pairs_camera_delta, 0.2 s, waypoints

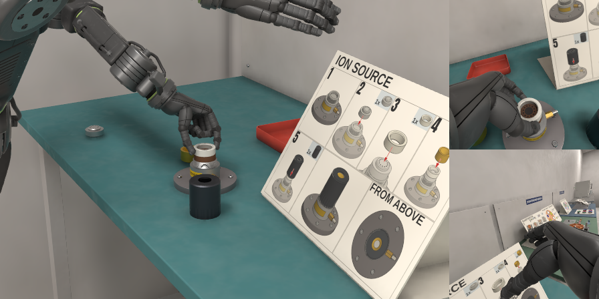R 107 -179 969, 67 38 64, 68 3 -74, 81, tips 13 -10 103, 18 89 104, 3 90 105, -11 90 102, -24 88 86. L -38 -6 1381, 27 96 -10, -86 19 -48, 26, tips 12 -11 104, 12 -63 106, 5 -37 62, -8 -33 55, -18 -33 50. Base. Camera 575, 0 -93 -37

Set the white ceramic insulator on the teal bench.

R: position x=+0 y=+0 z=+0 rotation rx=+0.0 ry=+0.0 rz=-0.1 | L: position x=+0 y=-4 z=-1 grip=-17 thumb thumb_x=+1 thumb_y=-17 thumb_z=-2 index index_x=+2 index_y=+14 index_z=-3 middle middle_x=+0 middle_y=+0 middle_z=-4 ring ring_x=+0 ring_y=+0 ring_z=-3 little little_x=+0 little_y=-1 little_z=-1 | base forward=+0 left=+0 turn_left=+0.0
